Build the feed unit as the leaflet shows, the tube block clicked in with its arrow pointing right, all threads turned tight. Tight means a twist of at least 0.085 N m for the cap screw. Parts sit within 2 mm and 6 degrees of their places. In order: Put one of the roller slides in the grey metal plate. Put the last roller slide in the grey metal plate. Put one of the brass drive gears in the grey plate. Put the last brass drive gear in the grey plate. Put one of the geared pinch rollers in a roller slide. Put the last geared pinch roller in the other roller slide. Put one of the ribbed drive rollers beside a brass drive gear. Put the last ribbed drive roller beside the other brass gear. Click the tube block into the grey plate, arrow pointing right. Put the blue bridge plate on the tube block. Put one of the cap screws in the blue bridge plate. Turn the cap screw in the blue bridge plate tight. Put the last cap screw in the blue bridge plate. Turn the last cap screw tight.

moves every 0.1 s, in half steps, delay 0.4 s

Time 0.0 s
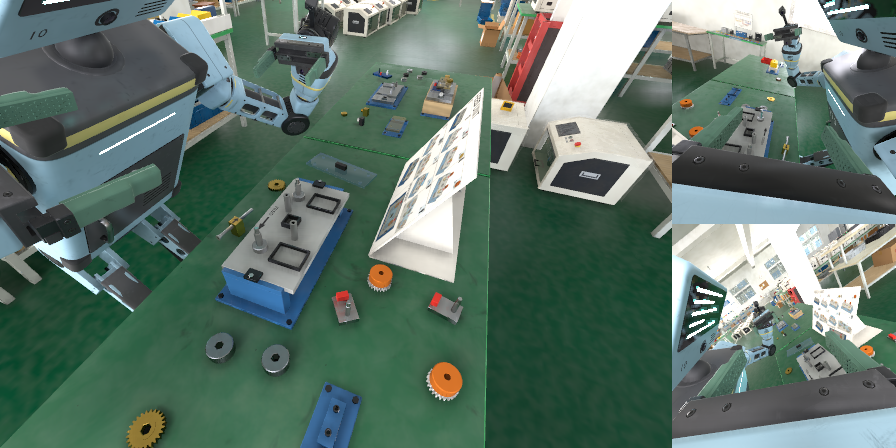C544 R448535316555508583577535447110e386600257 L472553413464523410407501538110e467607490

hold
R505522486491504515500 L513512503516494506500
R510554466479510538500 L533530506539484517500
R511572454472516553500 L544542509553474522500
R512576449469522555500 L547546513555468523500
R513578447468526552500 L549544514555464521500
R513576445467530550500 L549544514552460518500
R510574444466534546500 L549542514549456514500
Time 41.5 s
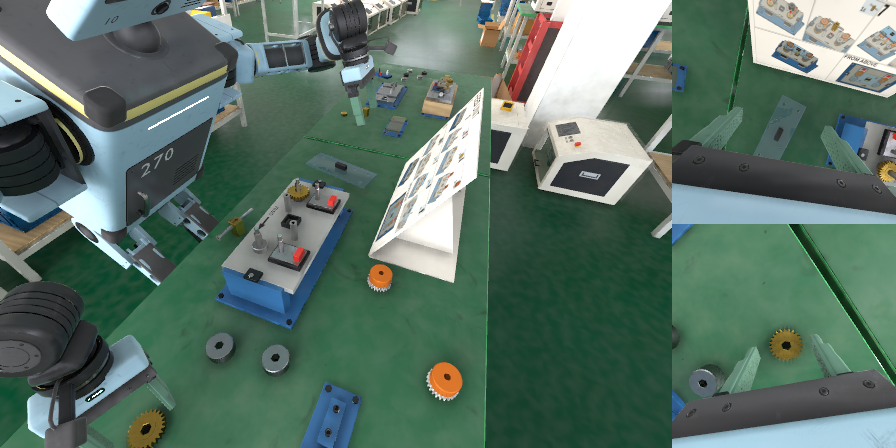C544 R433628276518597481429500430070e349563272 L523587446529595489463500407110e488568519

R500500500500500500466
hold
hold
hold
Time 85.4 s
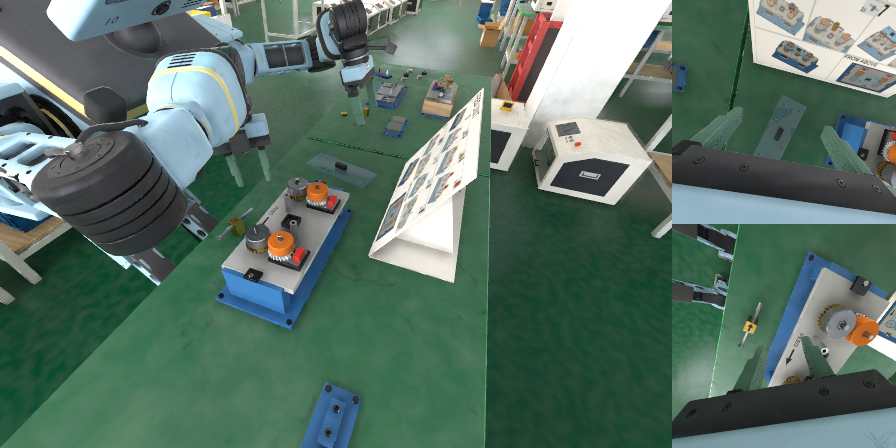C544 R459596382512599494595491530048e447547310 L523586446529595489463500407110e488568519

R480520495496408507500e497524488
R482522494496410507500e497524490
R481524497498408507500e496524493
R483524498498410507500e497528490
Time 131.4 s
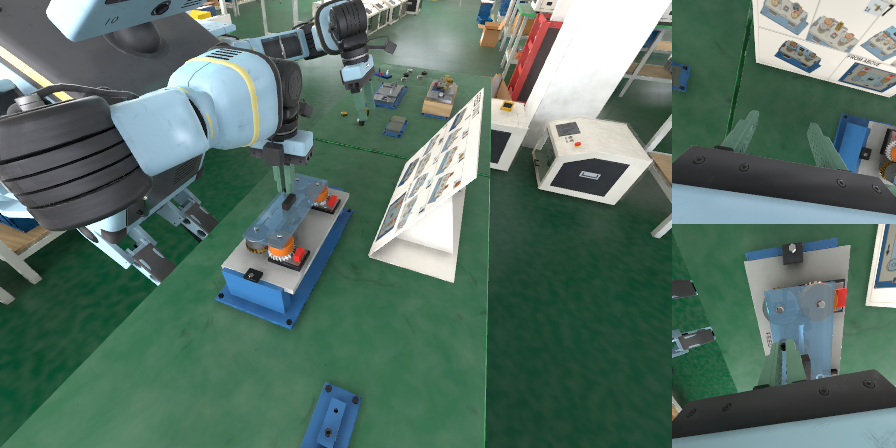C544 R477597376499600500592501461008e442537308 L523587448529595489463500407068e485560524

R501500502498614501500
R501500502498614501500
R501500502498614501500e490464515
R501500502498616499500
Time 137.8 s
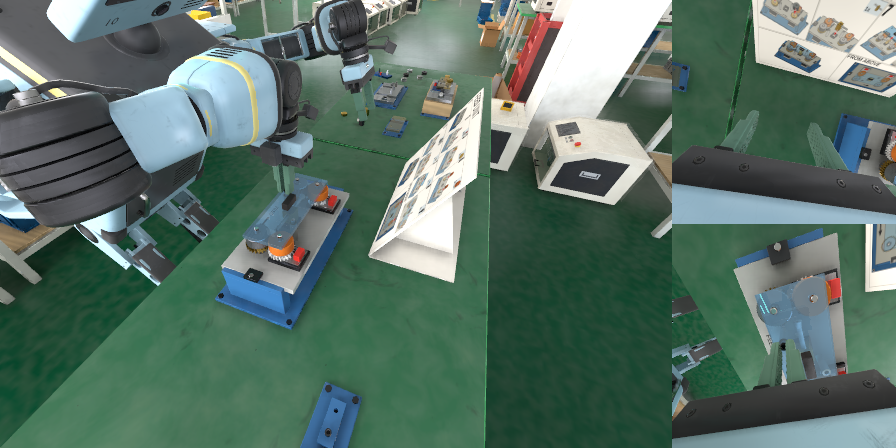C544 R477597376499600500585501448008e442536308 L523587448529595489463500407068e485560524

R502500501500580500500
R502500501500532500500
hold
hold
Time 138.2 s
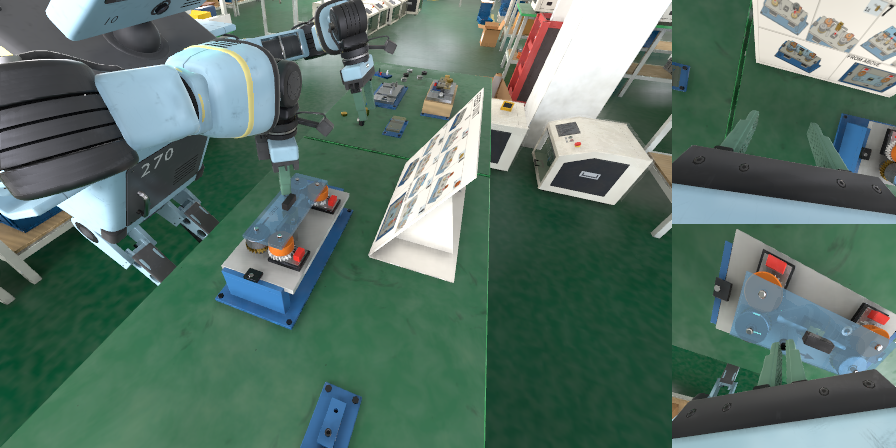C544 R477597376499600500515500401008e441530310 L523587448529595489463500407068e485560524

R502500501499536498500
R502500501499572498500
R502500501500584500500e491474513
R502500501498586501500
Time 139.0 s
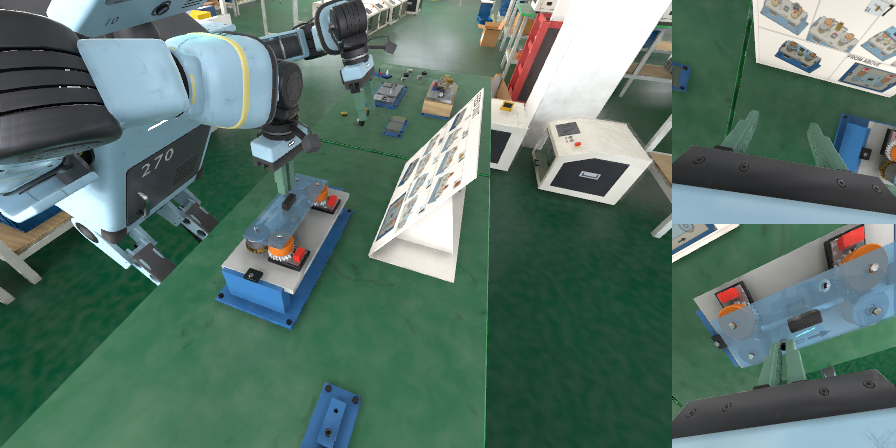C544 R477597376499600501442500419008e439524313 L523587448529595489463500407068e485560524

R501500498498552501500
R500500500500518500500
hold
hold
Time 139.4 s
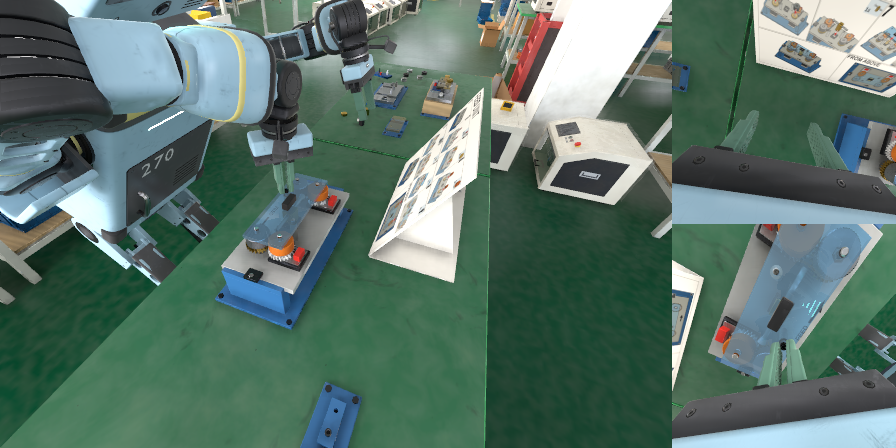C544 R477597377500600500404500470008e438520314 L523587448529595488463500407068e485560524

R500500500501500502510
hold
hold
hold
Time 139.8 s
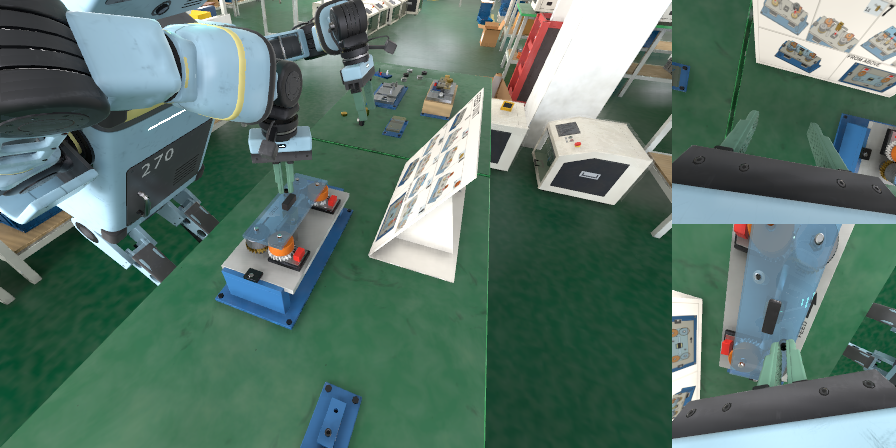C544 R477597376500600500401500485008e437519315 L523587448529595489463500407068e485560524

R500492500
R500474500
R505460480499488498500
R512456445499468498500e479516452
R520456418500454500500e476534432
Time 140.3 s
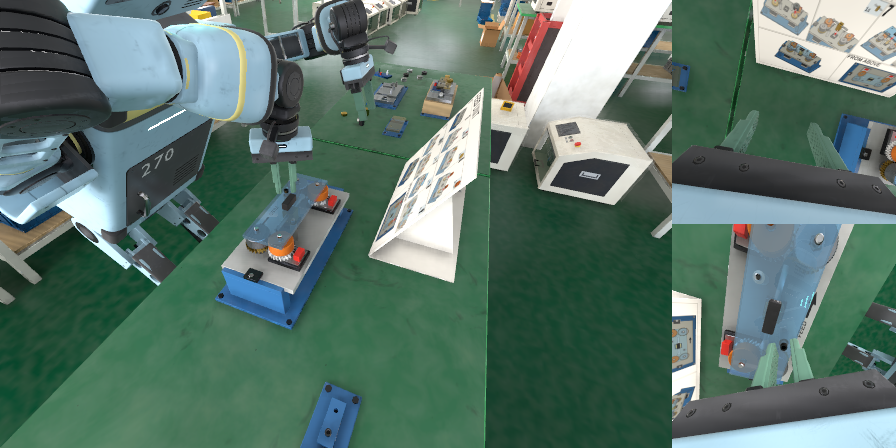C544 R477597376499600501401499485018e437519315 L523587448529595489463500407068e485560524

R523458407500448500500e473532437
R522466410500446500500e470522448
R522480411500446500500
R522502410498446501503
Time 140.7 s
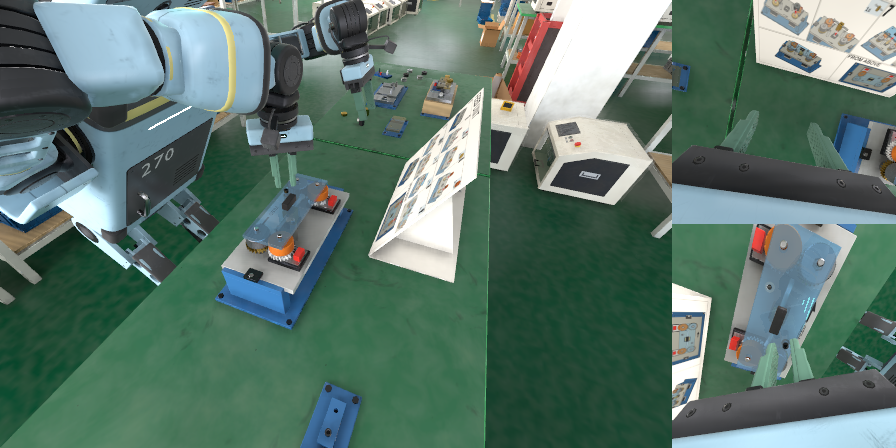C544 R478589371500600500403500474018e434519310 L523587448529595488463500407068e485560524

R522526410498446501500
R522540411500446500500
R520544412500448500500
R521544414500448500500
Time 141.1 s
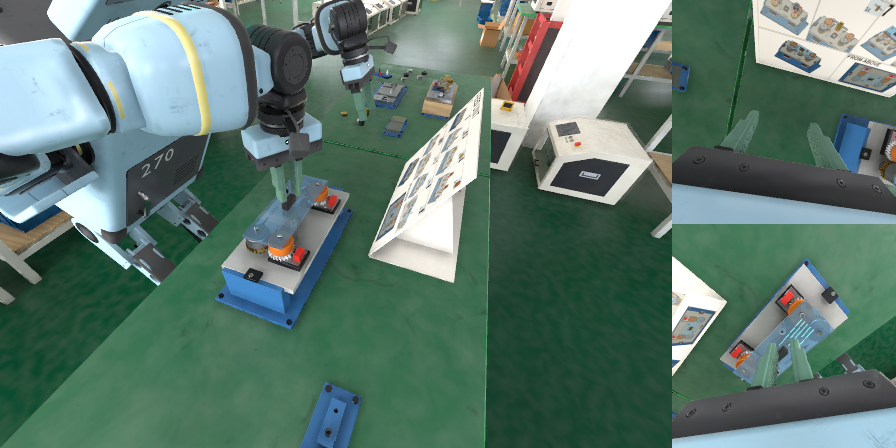C544 R482582351500600501421500438018e428526297 L523587448529595488463500407068e485560524

R521544414500448500500
R521544414499448498500e484532477
R521542414499448498500e485526481
R521544414500448500500
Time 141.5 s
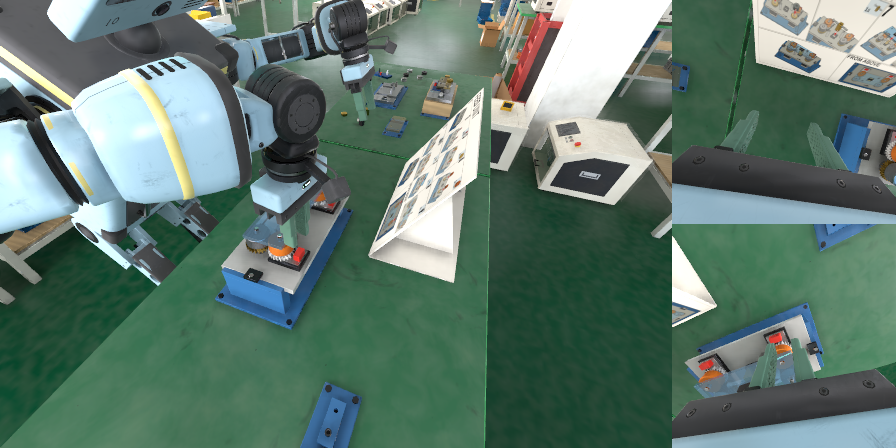C544 R487590331499600500452500412021e423535288 L523587448529595488463500407068e485560524

R521544414500448500500
R521544414499448498500
R521544414499448498500
R521544414499448498503
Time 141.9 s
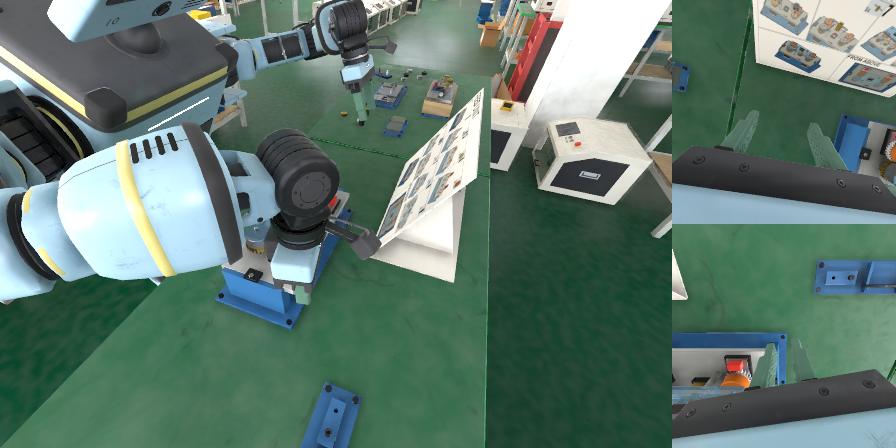C544 R491600311500600500490500401021e420543283 L523587448529595488463500407068e485560524

R523544413500446500500
R519538425500454500500
R514530445499466498500
R508518467498478499500
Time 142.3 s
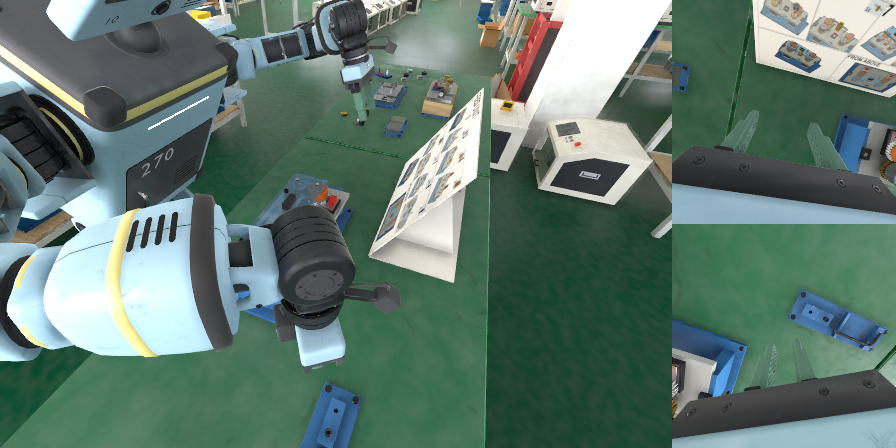C544 R495609292500600500529501404021e419550281 L523587448529595489463500407068e485560524

R503512487
R501506498
R501504502
R501502502
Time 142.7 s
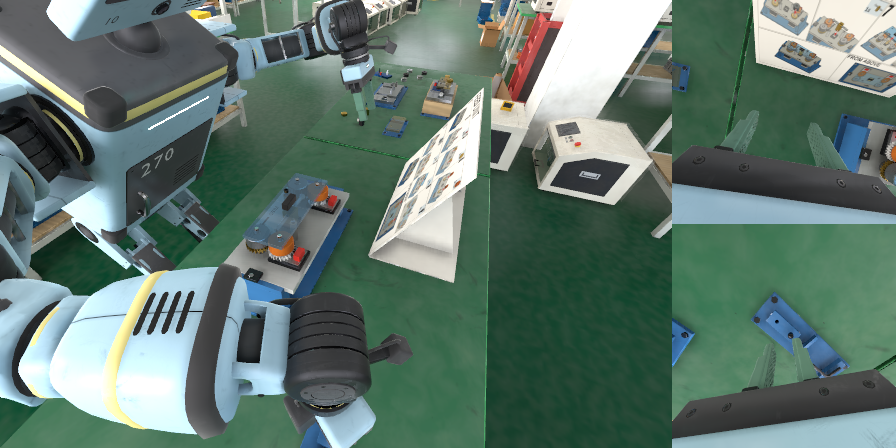C544 R498618275500600501559501419024e423556282 L523587448529595489463500407068e485560524

R500502500
hold
hold
hold
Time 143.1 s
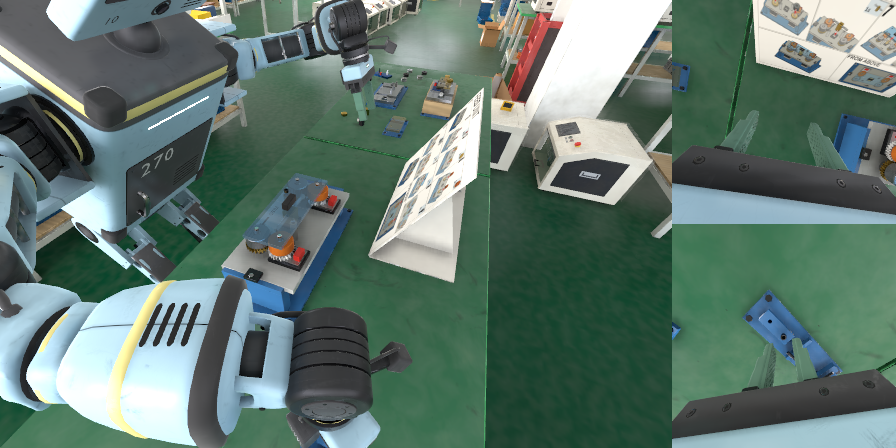C544 R499620274500600500562500422024e423557283 L523587448529595489463500407068e485560524

R500522500
R500540500
R500538500
R501524502
R501516502
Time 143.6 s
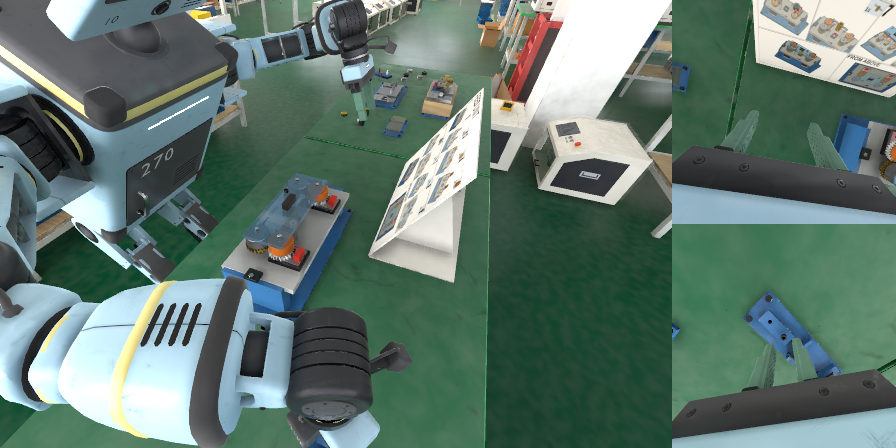C544 R499620274500600500562500421024e423557283 L523587448529595488463500407068e485560524

R500510500
hold
R500502500502500499500
R500500500502500499475
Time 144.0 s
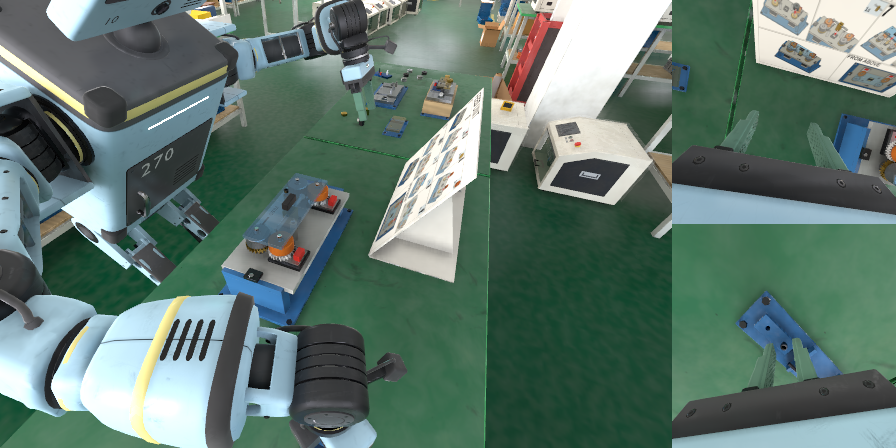C544 R499628274500600500562500421024e424561283 L523587448529595489463500407068e485560524

hold
hold
hold
hold
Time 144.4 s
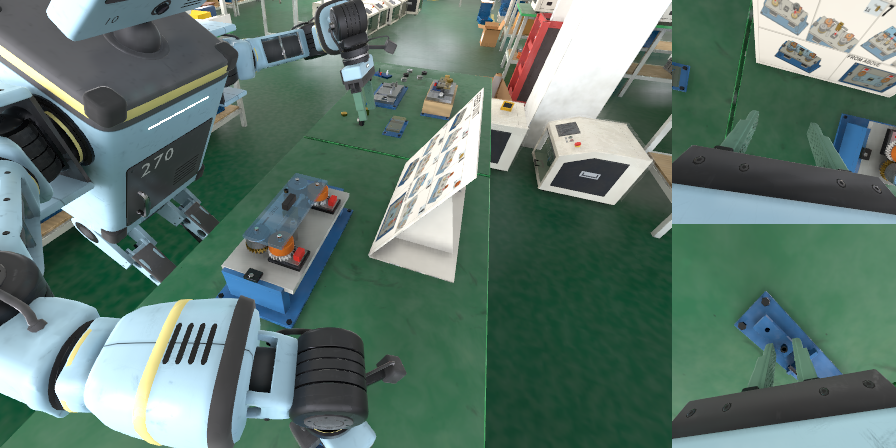C544 R499629274500600500562500421024e424562283 L523587448529595489463500407068e485560524

hold
R500474500
R498446507500494500500e495468497
R491438536500462500500e488462493
R482446567498428501500e483470490
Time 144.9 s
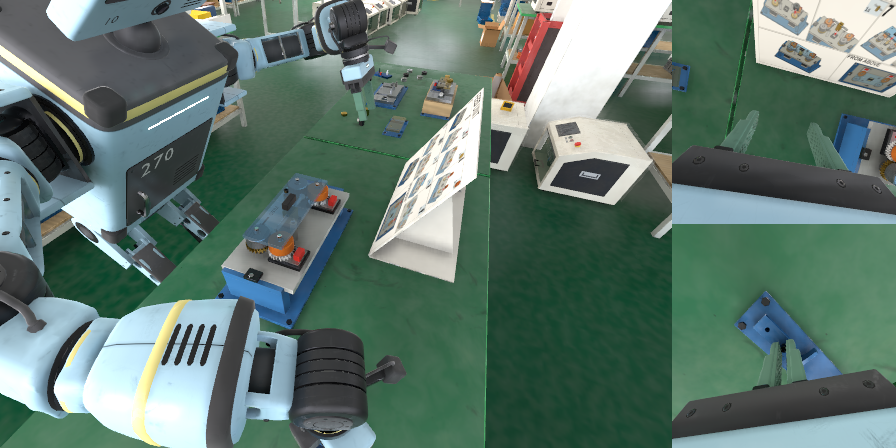C544 R499628274500600500562500421008e424562283 L523587448529595489463500407068e485560524

R481448584498412501500e483472492
R481444586500408500500e489472497
R479448586501408502500e492474500
R481448586501410502500
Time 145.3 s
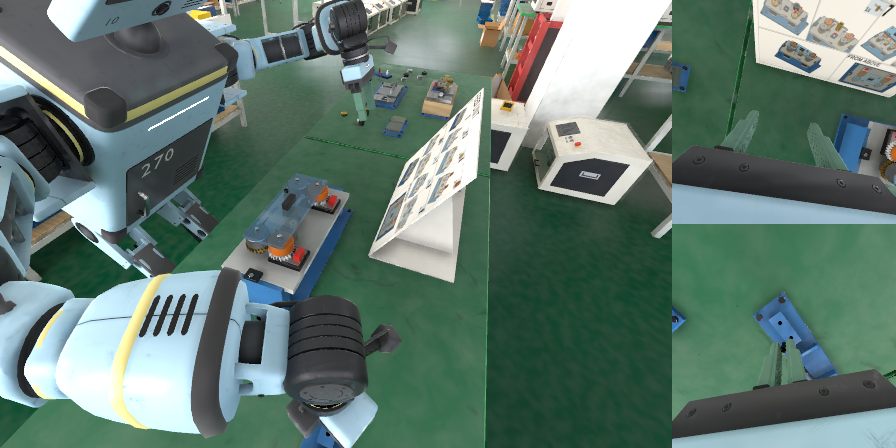C544 R498618279500600500576500435008e422556282 L523587448529595489463500407068e485560524

R481448586501408502500
R481448584501410502500
R482450581501412502500
R482450581502410501500e515474517
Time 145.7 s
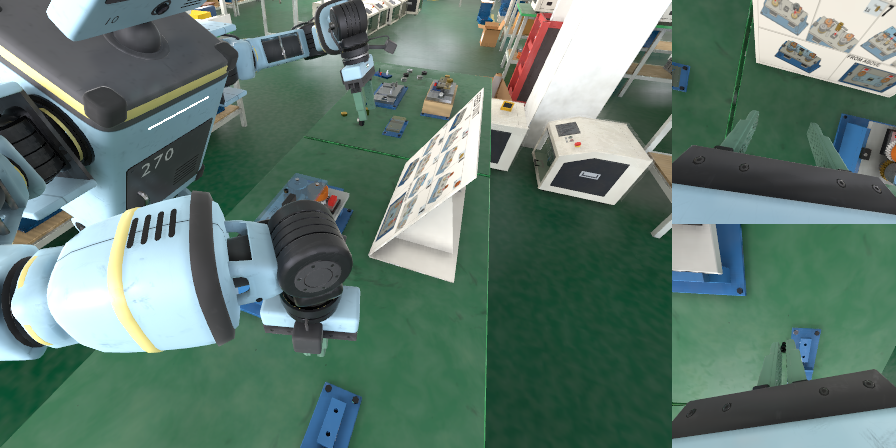C544 R494607298500600499600500499008e419550281 L523587448529595488463500407068e485560524

R482450581502410501500
R481450584500410500500
R481466586500410500500
R480484588501410502500e530490527
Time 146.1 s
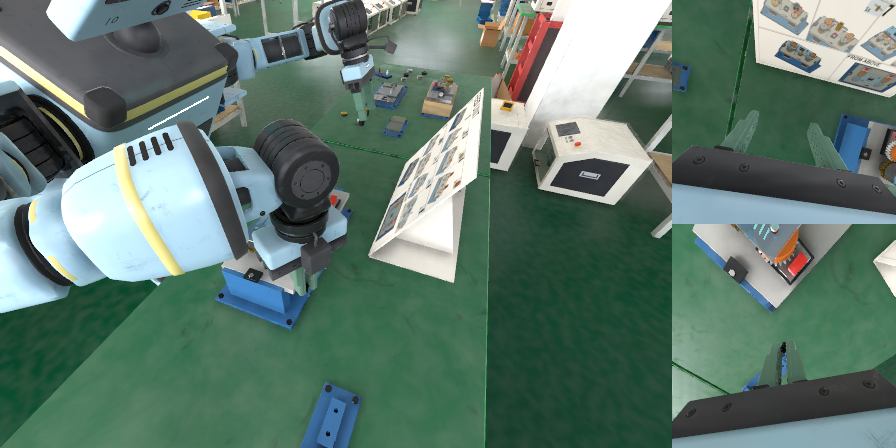C544 R490595317500600500578500563008e421546283 L523587448529595489463500407068e485560524

R478506590501410502500e535498530
R480520588500414500500e537510530
R484524572502430499500e531514525
R490516548502452499500e522508519
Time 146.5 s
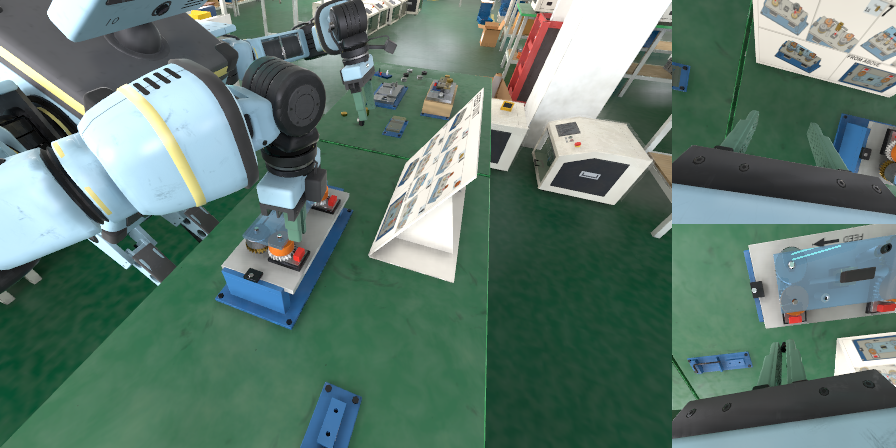C544 R486586335500600500519500598008e426541288 L523587448529595489463500407068e485560524

R494512524500476500500
R498512507
R500510500
R502508499
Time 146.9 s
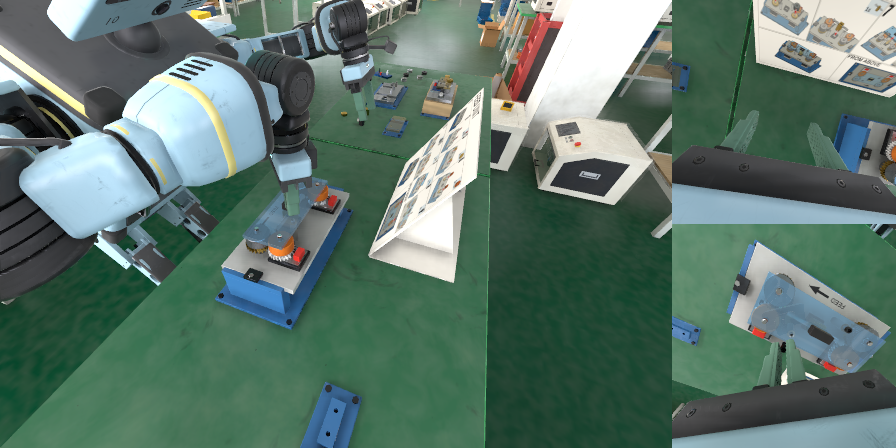C544 R483590353500600500463500593008e433542294 L523587448529595489463500407068e485560524

R500504500
R500502500
hold
hold
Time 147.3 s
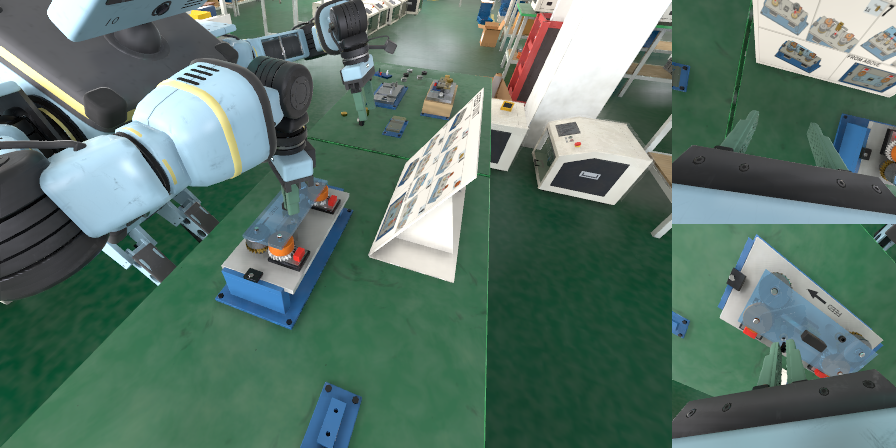C544 R482592355500600500457500590008e435544295 L523587448529595489463500407068e485560524

hold
R498506499502498499500
R495512497
R498512499
R500510500
R500512500
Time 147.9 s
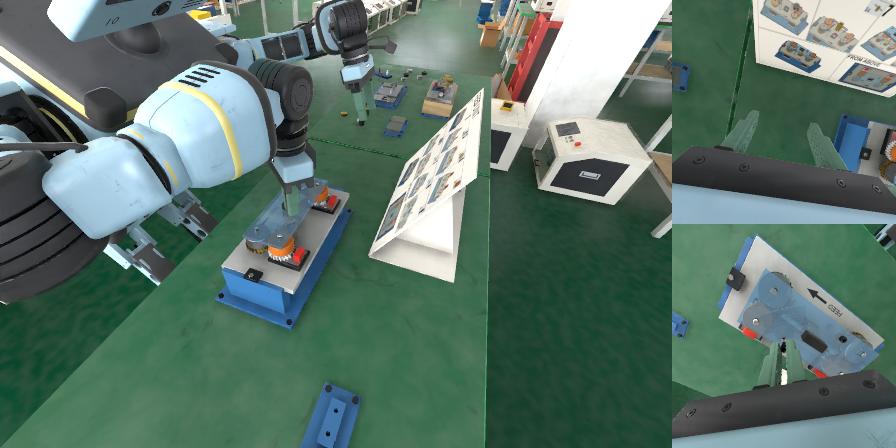C544 R482593355500600500457500590008e435544295 L523587448529595489463500407068e485560524

R500512500
R500510500
R500508500
hold
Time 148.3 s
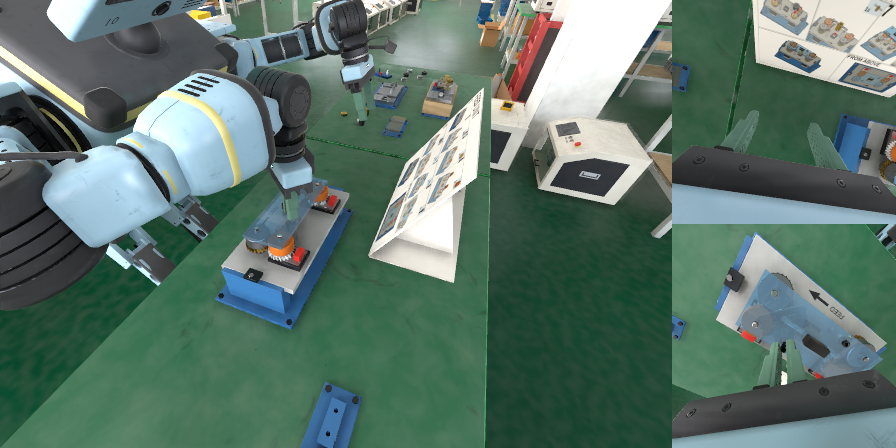C544 R482595354500600501456499590008e434545294 L523587448529595489463500407068e485560524

hold
R498502501500550500500
R498502501501598502500e496486499
R498502501501612502500
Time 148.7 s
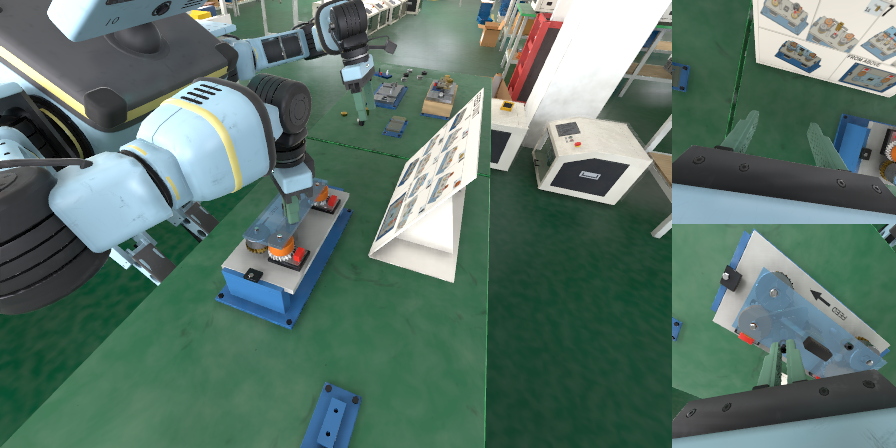C544 R482597354500600501456499590008e434547294 L523587448529595489463500407068e485560524

R498502499501614502500
R498502499501614502500e497482503
R498502499501614502500
R498502499501616502500
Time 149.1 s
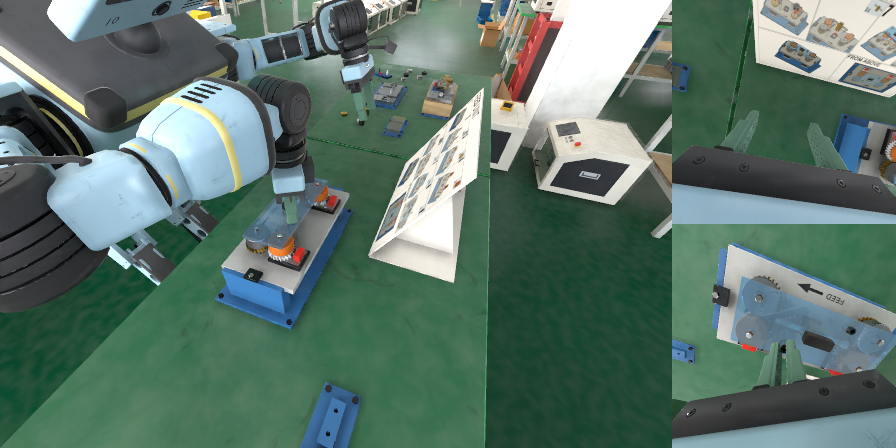C544 R482597354500600501492499600008e434545294 L523587448529595489463500407068e485560524

R498502499501614502500e497484503
R497502497499616502500
R497502497499616502500e495476505
R497502497499616502500
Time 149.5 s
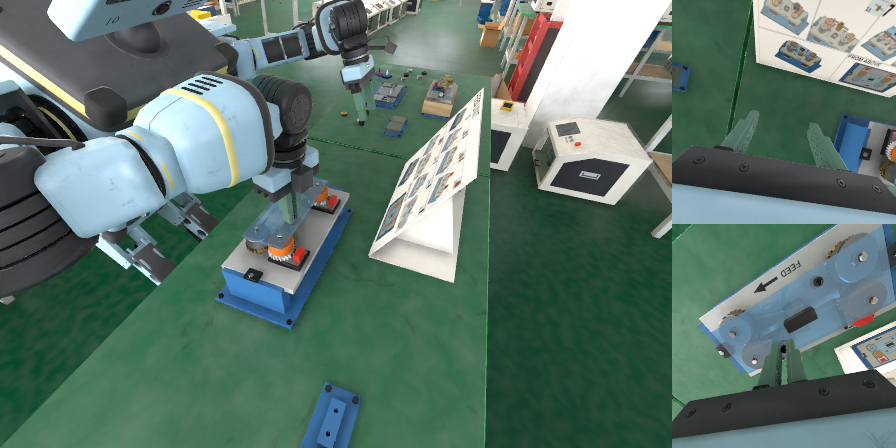C544 R482597355500600501571499571008e434542295 L523587448529595489463500407068e485560524

R495502497499614502500
R495502497499616502500
R495502497499616502500e496476507
R493502498499616502500
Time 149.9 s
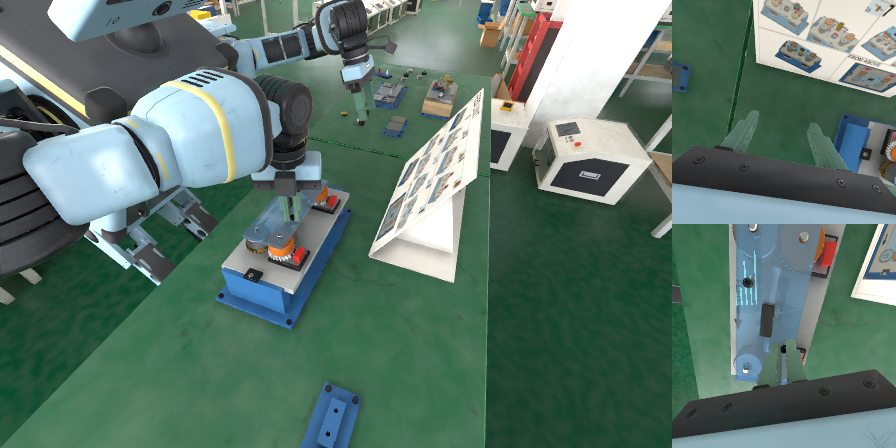C544 R482597355500600501600500490008e433538295 L523587448529595488463500407068e485560524

R493502498499614502500e494474508
R493502498501616502500
R493502498501616502500
R493502498499614504500e495472514
